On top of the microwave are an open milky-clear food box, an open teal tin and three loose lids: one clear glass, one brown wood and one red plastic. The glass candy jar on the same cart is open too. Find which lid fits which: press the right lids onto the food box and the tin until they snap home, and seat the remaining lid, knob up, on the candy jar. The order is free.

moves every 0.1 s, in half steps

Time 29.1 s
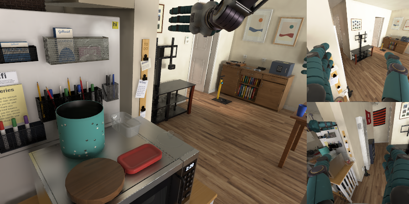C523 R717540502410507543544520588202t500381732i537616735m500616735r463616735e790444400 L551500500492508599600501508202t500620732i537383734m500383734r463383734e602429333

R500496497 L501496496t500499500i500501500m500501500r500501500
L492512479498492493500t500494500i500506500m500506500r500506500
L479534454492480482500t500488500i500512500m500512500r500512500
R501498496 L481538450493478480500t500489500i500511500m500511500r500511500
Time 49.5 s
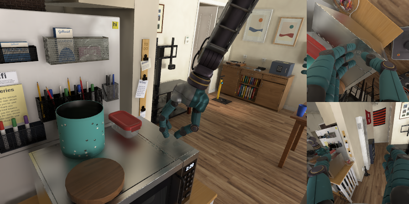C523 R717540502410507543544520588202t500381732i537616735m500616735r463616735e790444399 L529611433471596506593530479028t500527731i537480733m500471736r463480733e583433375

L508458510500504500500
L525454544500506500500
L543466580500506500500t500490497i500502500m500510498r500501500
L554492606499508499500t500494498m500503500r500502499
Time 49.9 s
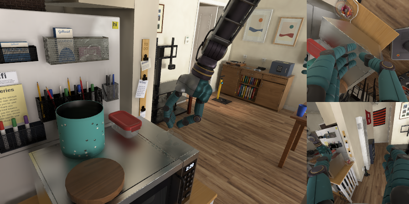C523 R717540502410507543544520588202t500381732i537616735m500616735r463616735e790444399 L535604444471595508592530475007t500518728i537482733m500483732r463482733e586432373

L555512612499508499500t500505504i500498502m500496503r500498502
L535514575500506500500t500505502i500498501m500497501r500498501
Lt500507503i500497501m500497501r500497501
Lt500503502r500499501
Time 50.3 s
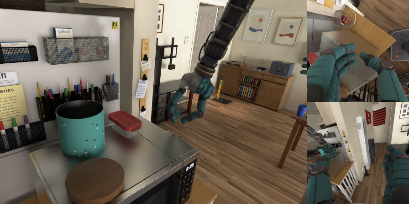C523 R716541503410507543543520588202t500381732i537616735m500616735r463616735e790444399 L540607457471596507591529472014t500522731i537480734m500480734r463480734e582435383

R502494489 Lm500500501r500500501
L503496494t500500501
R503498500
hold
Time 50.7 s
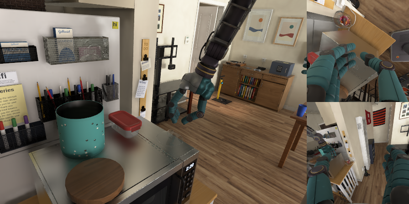C523 R717540502410507543544520588202t500381732i537616735m500616735r463616735e790444399 L540606456472596508591529472015t500523732i537480734m500480735r463480735e582435382

hold
hold
hold
L500476492t500503500i500497500m500496500r500497500
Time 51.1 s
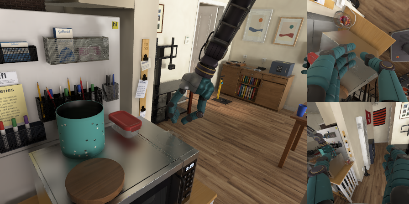C523 R717540502410507543544520588202t500381732i537616735m500616735r463616735e790444399 L540606456472596508591529472015t500523732i537480734m500480735r463480735e582435382

L494458483500498500500t500509500i500491500m500491500r500491500
L477446457500494497500t500514500i500486500m500486500r500486500
L460452428498494496500t500513500i500488500m500488500r500487500
L448466409500494494500r500492500
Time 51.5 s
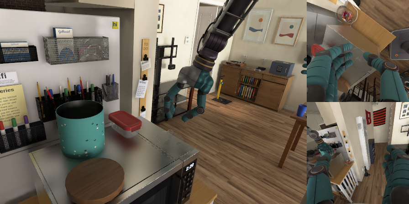C523 R717540502410507543543520588202t500381732i537616735m500616735r463616735e790444399 L535597447473596507593528475041t500536732i537466734m500466735r463466735e588431373

L448484406500492494500
L460508431
L478524461499496499500
L494522486
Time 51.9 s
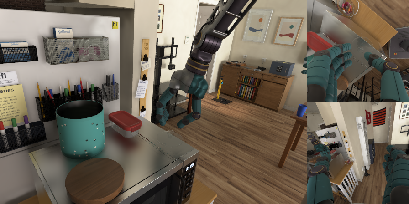C523 R717540502410507543544520588202t500381732i537616735m500616735r463616735e790444399 L528600434476597507594525478045t500538732i537465734m500465735r463464735e590430368

hold
L501494499497498503500
hold
L501496496
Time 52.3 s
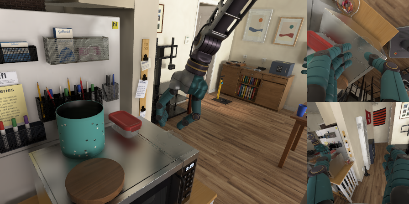C523 R717540502410507543543520588202t500381732i537616735m500616735r463616735e790444399 L528600434475597506594526478046t500538732i537465734m500465735r463464735e589430369

L501500496
L503512497
L503526497
L503538497
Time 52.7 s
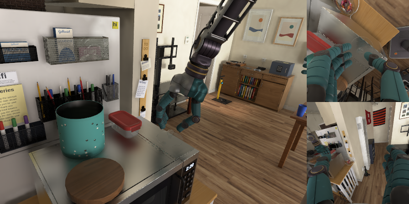C523 R717540502410507543544520588202t500381732i537616735m500616735r463616735e790444399 L528604434475597505594526478046t500538732i537465734m500465735r463464735e587431371

L501542496
L501540496
L501530496
L503514497
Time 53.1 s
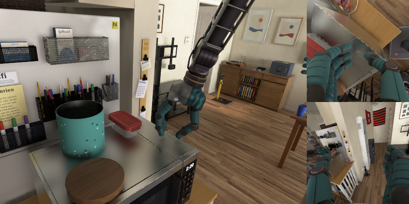C523 R716540502410507543544520588202t500381732i537616735m500616735r463616735e790444399 L528612434475597505594526478046t500539732i537465734m500465735r463464735e582434376

L503502497
L503496497
Lt500496500i500502500m500503500r500503500
Lt500490500i500508500m500509500r500509500
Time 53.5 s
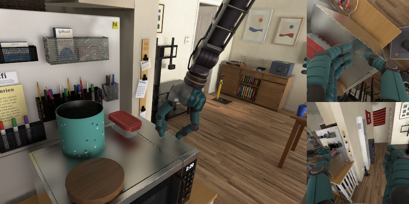C523 R717540502410507543544520588202t500381732i537616735m500616735r463616735e790444399 L528612434474597506594526478043t500537732i537466734m500466735r463466735e582434377

Lt500487500i500512500m500513500r500513500
Lt500488500i500512500m500512500r500513500
Lt500499499i500499500m500500499r500500499
Lt500496497i500497499m500502498r500498499
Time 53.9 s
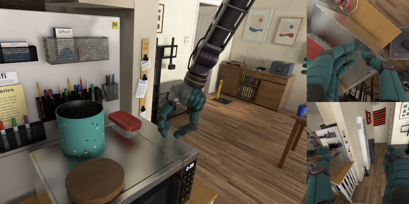C523 R717540502410507543544520588202t500381732i537616735m500616735r463616735e790444399 L528612434475597506594526478030t500530733i537474734m500471736r463476734e582434377

Lt500492495i500498498m500505496r500499498
Lt500490495i500502498m500507497
Lt500490497i500504499m500509497r500504499
hold
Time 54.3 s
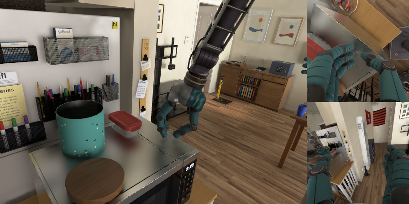C523 R717540502410507543544520588202t500381732i537616735m500616735r463616735e790444399 L528612434475597506594526478028t500526730i537476732m500470735r463477733e581434377

hold
Lm500511497
Li500501500r500501500
hold
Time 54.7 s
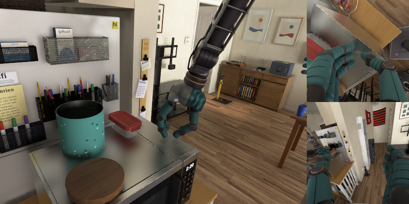C523 R717540502410507543544520588202t500381732i537616735m500616735r463616735e790444399 L528612434475597506594526478027t500526731i537477732m500470735r463479733e581434377

hold
hold
L503494497
hold
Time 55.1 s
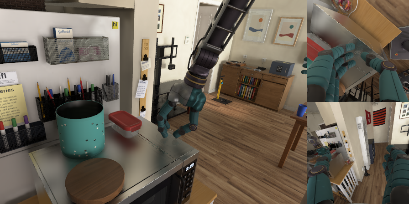C523 R717540502410507543544520588202t500381732i537616735m500616735r463616735e790444399 L528612434475597506594526478027t500526731i537478732m500470735r463479733e581434377

hold
hold
L501488499
L501480499
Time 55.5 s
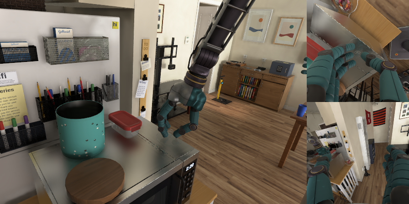C523 R717540502410507543544520588202t500381732i537616735m500616735r463616735e790444399 L528611434474597506594526478027t500526731i537478732m500470735r463479733e582434377

L501470499
L504464498
L510458512500502500500
L520462532500504500500
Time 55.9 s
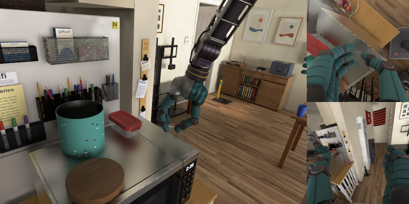C523 R717540502410507543543520588202t500381732i537616735m500616735r463616735e790444399 L529604436474596506594526478027t500526731i537478732m500470735r463479733e585432373

L533478562500506500500
L545500584500506500500
L550514600500508500500
L549520601500508500500
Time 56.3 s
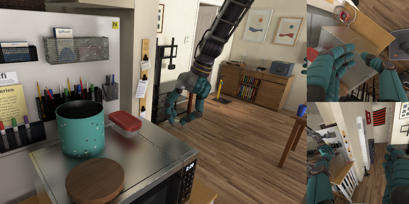C523 R717540502410507543544520588202t500381732i537616735m500616735r463616735e790444399 L538605454475597507593526473027t500526731i537478732m500470735r463479733e583434379

L543522601501508499500
L536524600503508500500
L522526601503510500500e468542577
L506530603503510500500
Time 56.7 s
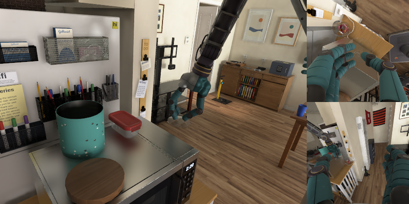C523 R717540502410507543544520588202t500381732i537616735m500616735r463616735e790443399 L544611475475597507591525468027t500526731i537478732m500470735r463479733e578441395

L480534599503508500500i500501500m500512497
L461536597506508500500
L439538582506508500500
L424540569506508503500
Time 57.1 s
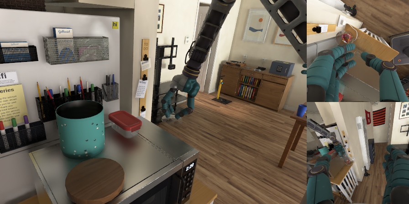C523 R717540502410507543544520588202t500381732i537616735m500616735r463616735e790443399 L535620495477597507590524463027t500526731i537478732m500471735r463479733e570453410

L412544552
L406546541e454566536
L401546531
L398548526
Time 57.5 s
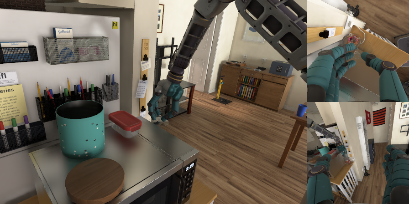C523 R717540502410507543544520588202t500381732i537616735m500616735r463616735e790443399 L517631504477597508589524462027t500526731i537478732m500471735r463479733e560467419

L399552522
L405556519
L420562516
L435564511
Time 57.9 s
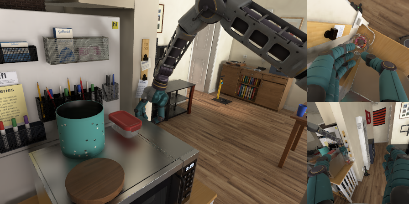C523 R716540502410507543544520588202t500381732i537616735m500616735r463616735e790443399 L499645509478597508590523462027t500526731i537478732m500471735r463479733e551482424

L458556505e477558519
L477540498
L493518496
Lm500513496r500501500
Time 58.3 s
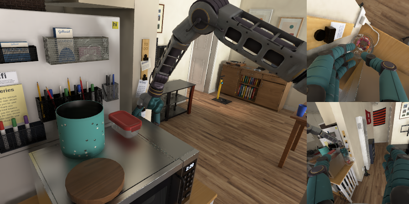C523 R716540502410507543544520588202t500381732i537616735m500616735r463616735e790443399 L495653510477597509589525463027t500526731i537478732m500471735r463479733e547491426

hold
hold
L500496497
L500500497
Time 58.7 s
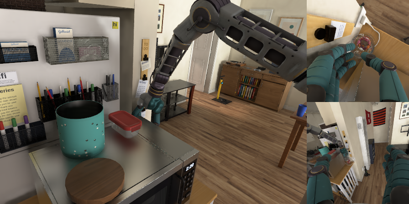C523 R717540502410507543544520588202t500381732i537616735m500616735r463616735e790444399 L494653509476597510589526463027t500526731i537478732m500471735r463480733e548490426

L498504496
L500506494
L501504496
L501504499
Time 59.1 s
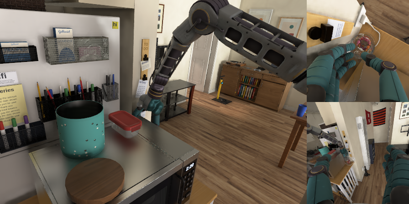C523 R716540502410507543544520588202t500381732i537616735m500616735r463616735e790444399 L494655509476597510589526463027t500526731i537478732m500471735r463480733e547492427

L501504499
L501504499
L503504497
L503504497
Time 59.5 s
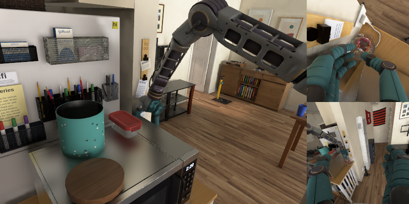C523 R716540502410507543544520588202t500381732i537616735m500616735r463616735e790444399 L494657509476597510589526463027t500526731i537478732m500471735r463480733e547493427

L503506497
L503506497
L503506497
hold
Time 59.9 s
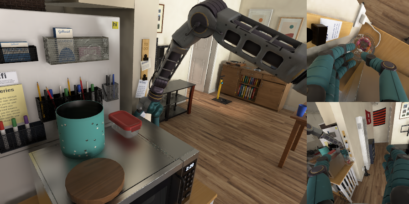C523 R717540502410507543544520588202t500381732i537616735m500616735r463616735e790444399 L494659509476597510589526463027t500526731i537478732m500471735r463480733e547495428

hold
L503496497t500496499m500508498
L503492497t500499500m500501500
L503492497t500501500i500499500m500499500r500499500
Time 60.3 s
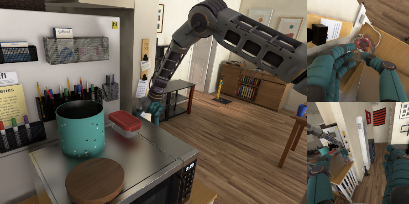C523 R716540502410507543544520588202t500381732i537616735m500616735r463616735e790444399 L494659509476597510589526463029t500527731i537478732m500469736r463480733e547494428

L503488497t500502500i500498500m500499500r500498500
L506468497t500502499i500497500m500499499r500497500
L511442494t500503499i500496500m500498499r500496500
L528410490t500507500i500493501m500495499r500491501
